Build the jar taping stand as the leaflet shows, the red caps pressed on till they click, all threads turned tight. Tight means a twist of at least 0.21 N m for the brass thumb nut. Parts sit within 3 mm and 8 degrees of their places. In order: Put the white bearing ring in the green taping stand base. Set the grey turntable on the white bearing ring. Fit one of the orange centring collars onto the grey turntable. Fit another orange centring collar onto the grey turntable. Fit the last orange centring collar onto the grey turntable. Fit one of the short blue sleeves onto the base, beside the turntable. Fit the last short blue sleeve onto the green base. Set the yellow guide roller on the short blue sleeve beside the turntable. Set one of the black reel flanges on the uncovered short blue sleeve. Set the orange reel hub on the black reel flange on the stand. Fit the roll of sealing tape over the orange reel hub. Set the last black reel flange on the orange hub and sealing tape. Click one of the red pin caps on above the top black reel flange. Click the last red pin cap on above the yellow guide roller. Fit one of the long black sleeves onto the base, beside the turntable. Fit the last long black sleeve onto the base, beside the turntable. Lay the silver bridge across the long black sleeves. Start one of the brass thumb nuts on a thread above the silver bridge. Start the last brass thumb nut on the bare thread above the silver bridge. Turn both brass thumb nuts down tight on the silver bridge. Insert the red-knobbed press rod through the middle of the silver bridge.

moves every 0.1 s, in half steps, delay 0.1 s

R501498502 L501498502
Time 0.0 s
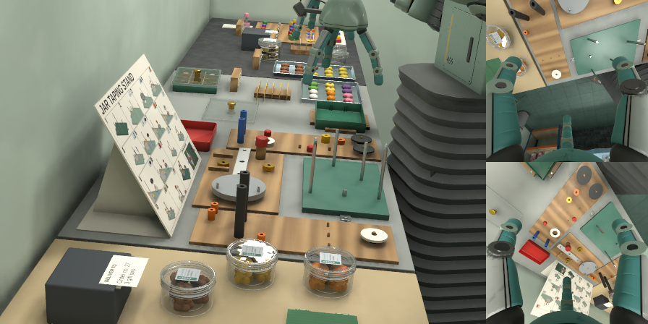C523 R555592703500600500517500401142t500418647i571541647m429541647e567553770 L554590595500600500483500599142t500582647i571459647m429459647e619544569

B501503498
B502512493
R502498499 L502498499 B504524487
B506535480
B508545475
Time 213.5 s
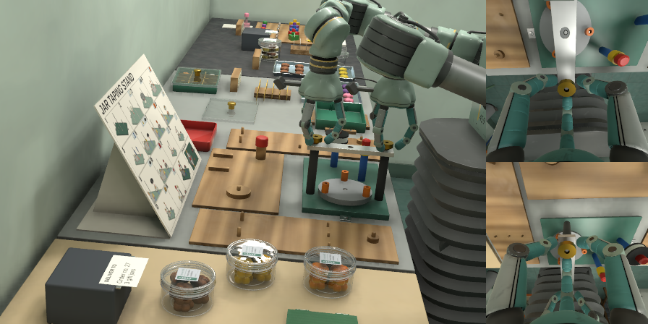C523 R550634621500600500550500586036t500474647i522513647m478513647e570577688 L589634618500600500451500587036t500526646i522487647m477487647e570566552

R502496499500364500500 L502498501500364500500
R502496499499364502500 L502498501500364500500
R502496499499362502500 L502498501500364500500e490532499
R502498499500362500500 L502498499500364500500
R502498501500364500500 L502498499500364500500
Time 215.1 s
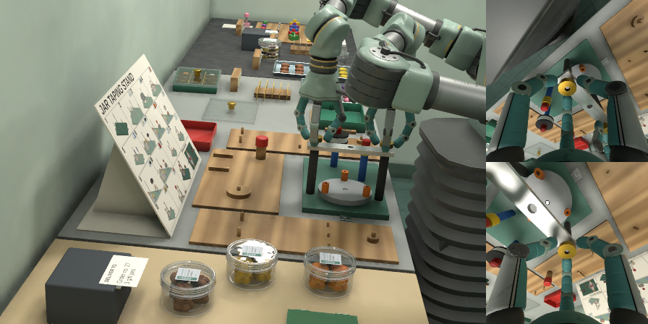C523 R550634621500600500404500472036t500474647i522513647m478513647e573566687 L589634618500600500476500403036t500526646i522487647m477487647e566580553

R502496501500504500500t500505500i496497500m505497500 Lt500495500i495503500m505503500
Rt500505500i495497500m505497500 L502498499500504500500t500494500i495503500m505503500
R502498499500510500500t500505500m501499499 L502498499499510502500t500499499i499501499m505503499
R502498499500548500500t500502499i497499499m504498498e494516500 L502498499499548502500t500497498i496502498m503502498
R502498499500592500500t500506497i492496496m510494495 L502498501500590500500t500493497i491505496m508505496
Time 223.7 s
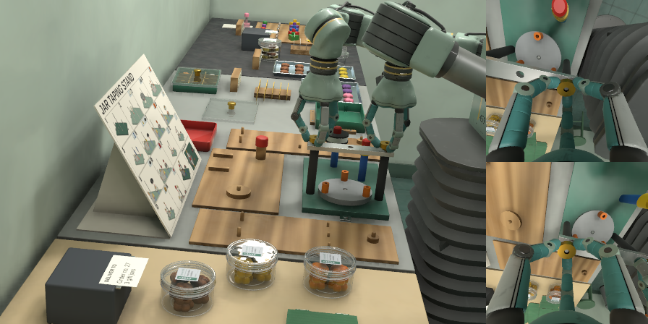C523 R550635621500600500589500454023t500480646i517510646m483510646e569584688 L589634618500600500584500554023t500519646i518489646m483491646e572561552

R502496499500636500500 L499496502502636501500
R502496501500638500500 L499496502500638500500
R502496501500630500500 L499496502500630500500
R502496501500590500500 L501496502500592500500
R502496501500546500500t500508497i490495496m509493496 Lt500492497i491508495m511503495
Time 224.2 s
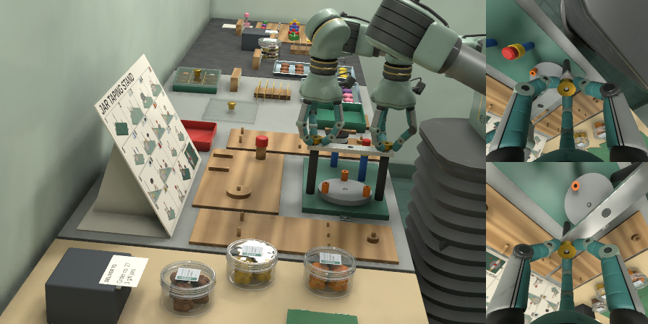C523 R550635621500600500508500400023t500480646i517510646m483510646e568591687 L589635618500600500591500458023t500519646i518490646m483491646e573558552

R502496501500512500500t500503499i497498499m503497499 L501496502502512501500t500497499i497503499m504501499
R502496499500490500500t500499500i501500500m499500500 L501496502502490501500t500501500i501500500m499500500
R502496499500450500500t500498500i502501500m498501500 L501496502502450501500t500502500i502499500m498499500
R502498501500406500500t500497499i503501499m497501499 L501498502500406500500t500503500i503498500m497498500
R502498501500378500500t500497500i503502500m497502500e503480505 L502498501500376500500t500503500i503497500m497498500
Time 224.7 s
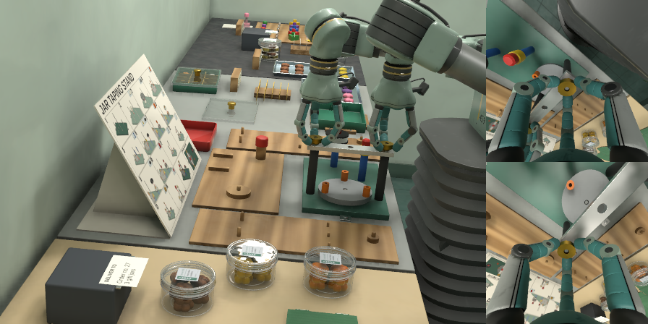C523 R550635621500600500514500401028t500478647i519511647m481511647e568591687 L589634618500600500592500462028t500522647i519489646m481490647e573558552

R502498501500366500500t500497500 L502498501500366500500t500502499i502499500
R502498499500364500500 L502498499500364500500t500502500m498498500
R502496499500364500500i501501500m499501500 L502498499500364500500i501500500
R502498499500364500500t500499500 L502498499500364500500t500501500
R502498501500364500500 L502498499500364500500
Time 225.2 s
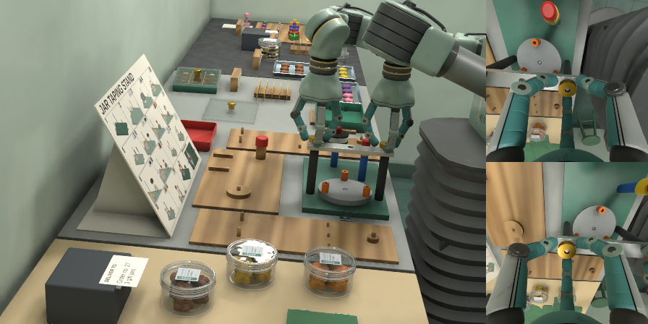C523 R550635621500600500591500459034t500475647i522513646m478513646e568585688 L589634618500600500581500558034t500525647i522488646m478488647e572560552

R502498501500364500500i501500500m499500500 L502498499500362500500
R502496501500364500500 L502498499500362500500e491524495
R502496499499362502500 L502498499500362500500
R502498499500362500500 L502498499499364502500
R502498499500364500500 L502498501499364502500
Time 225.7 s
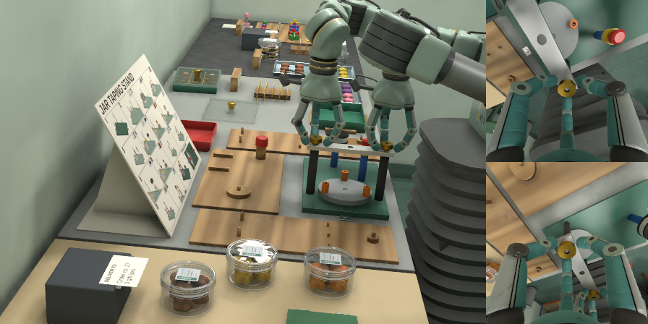C523 R550635621500600500581500559036t500474647i522513646m478513646e570578688 L589634618500600500490500599035t500526647i522487646m478488647e570564552

R504498499500364500500 L504498501500364500500
R502496499498364499500 L504498501500364500500
R502498501500364500500e502488499 L502498499500364500500
R502496501500364500500 L502498499500364500500
R502498499500362500500 L502498499500362500500
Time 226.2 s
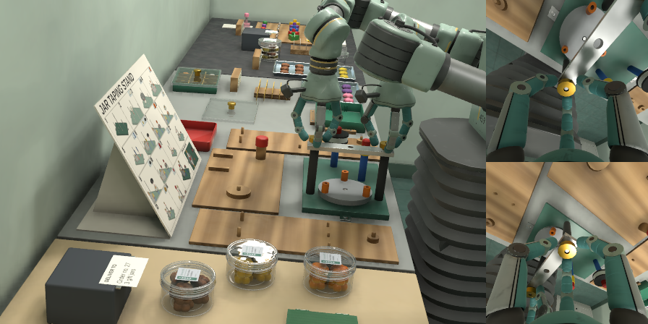C523 R550635621500600500491500600036t500474647i523513646m477513646e571573688 L589634618500600500409500542035t500526647i522487646m478488647e569568552

R502498499500362500500 L502498499500362500500
R502498499500364500500 L502498499500362500500
R502496499500364500500 L502498501500364500500e490536497
R502498499500364500500 L502498499500364500500
R502496499500362500500 L502498501499364502500
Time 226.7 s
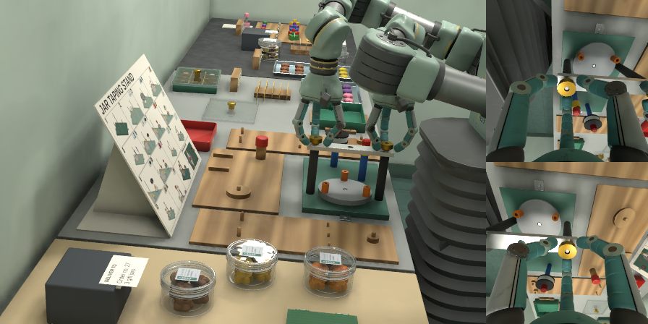C523 R550635621500600500409500542036t500474647i523513646m477513646e572569687 L589634618500600500418500442035t500526647i522487646m478488647e567574552

R502498501500370500500 L502498499499370502500
R502496501500410500500 L502498499500410500500
R502498501500454500500 L502498499500454500500
hold
R502498499
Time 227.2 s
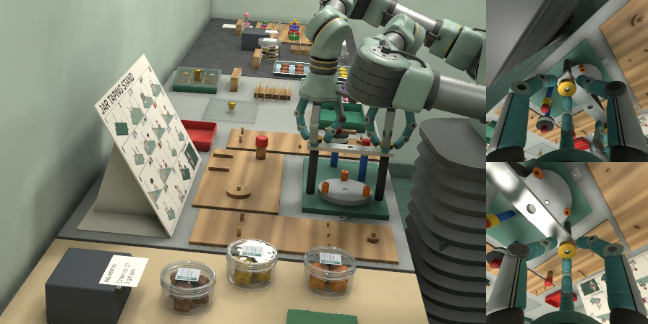C523 R550635622500600500404500472036t500474647i523513646m477513646e573566687 L589634618500600500476500403035t500526647i522487646m478488647e566580553

hold
Rt500504500i497498500m503498500 Lt500496500i497502500m504502500
R502498499500504500500t500505500i496498500m504498500 L502498499500502500500t500495500i496502500
Rt500505500i496498500m504498500 L502498499500504500500t500495500m505502500
R502498499500504500500t500505500i496498500m504498500 Lt500495500i496502500m505503500
R502496499500510500500t500501500i496498500m504498500 L502498501500510500500t500500499i500500501m505503500
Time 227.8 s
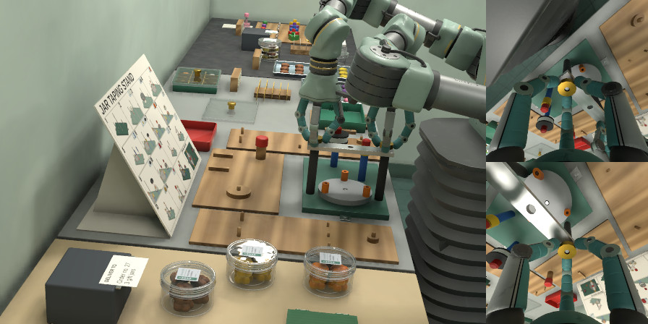C523 R550635621500600500404500473028t500479647i519511647m481511647e573566687 L589634618500600500475500403027t500522647i519489647m482489647e566579553

R502496501500548500500i498499500m501500500 L502498501500548500500t500497499i498501499m502501499
R502498501500590500500t500505498i495497498m505497498 L502498501500592500500t500493497i493505496m507504496
R502498501500622500500t500509496i490495495m510493495 L502498499500622500500t500490497i490506495m510505495
R502498501500634500500t500512495i485493492m514491492e493522502 L502498499500632500500
R502498501500636500500 L502498501500636500500i491506496
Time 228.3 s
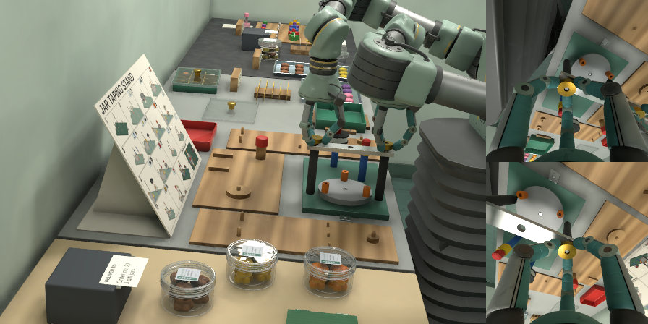C523 R550635621500600500404500527024t500481646i518509647m483511647e572567687 L589634618500600500428500430024t500520647i518489646m483491647e567576552

R502498501500636500500 L502498501500638500500m510505495
R502496501500636500500i486495493m512491493 L502498501500638500500
R504496501502638501500 L502498499500636500500t500491496i490508495m511506494
R504496501502638501500 L502498499500636500500t500493497i492507496m510505496
R504496499502638501500 L502498499500636500500m510505495
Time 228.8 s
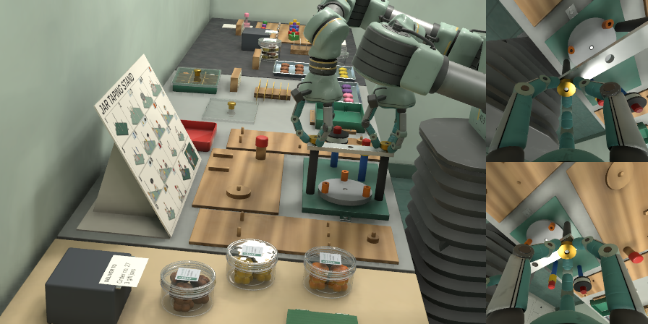C523 R550635621500600500475500597023t500481646i518508646m484511646e571571688 L589635618500600500404500527024t500520647i518489646m483490646e568570552

R504498499500636500500e493528502 L502498499500636500500
R504496499500636500500i485496494 L502498499500636500500t500492496i491508495m512506494
R504496499500636500500 L502498501500638500500t500490495i489508494m513507493
R504498499500638500500 L502498499500638500500i488509493m514507492
R504496499500638500500 L502496501500638500500m514507493
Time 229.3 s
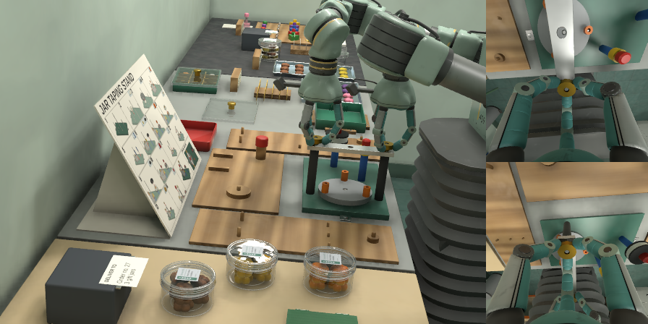C523 R550635621500600500571500571023t500481646i518508646m483511646e570576689 L589635618500600500475500597024t500519646i518489646m483490646e570565552

R504496499500638500500e494532500 L502496501500636500500t500490496i488509494
R504496499500636500500 L500496500500636500500t500492496i490507495m512506494
R504498499500636500500 L500496500502636501500t500493497i492506496m511505495
R502496499501636498500 L500496500502638501500t500491496i491507495m513506494
R503498497501636498500 L502496501502638501500t500490496i490508495m514507493
